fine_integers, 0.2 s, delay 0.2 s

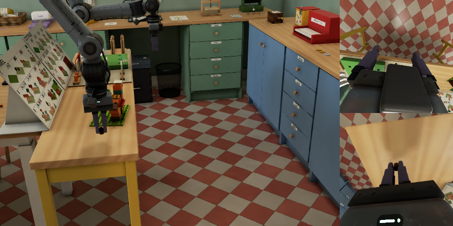R 266 -618 813, 0 0 -100, -99 -11 0, 15. L 495 170 894, 0 0 -100, 0 -100 0, 94. Base. Camera 416 -1845 1389, 6 91 -40, 100 -9 -4
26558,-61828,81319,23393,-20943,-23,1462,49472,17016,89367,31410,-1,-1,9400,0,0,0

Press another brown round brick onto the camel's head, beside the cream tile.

28059,-54050,86808,27290,-15544,-74,795,49489,17079,89369,31416,0,1,9400,5,0,3
